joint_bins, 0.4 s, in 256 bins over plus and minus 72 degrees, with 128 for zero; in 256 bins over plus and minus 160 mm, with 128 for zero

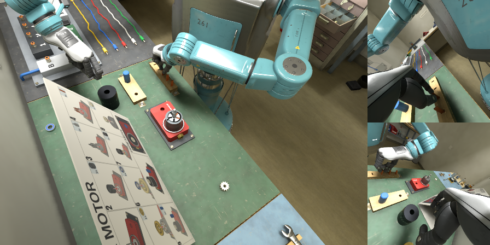R joints 96 50 -71 79 113 -81 -51, 558 -243 142, 0 0 -100, 17 99 0, 31, tips 16 15 108, 16 79 109, 6 43 74. L joints 92 11 -90 101 106 -53 -35, 345 -112 46, -7 -10 -99, 44 89 -12, 0, tips 15 -36 124, 16 -56 126, 6 -44 74. Torso joints 238. Base. Camera 879 171 621, -52 -17 -84, -42 91 8

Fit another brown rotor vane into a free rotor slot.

128 128 128 128 128 128 128 84 128 128 128 128 128 128 128 128 128 129 128 129 128 129 127 129 1 128 127 127 128 132 127 128 128 128 128 128 128 128
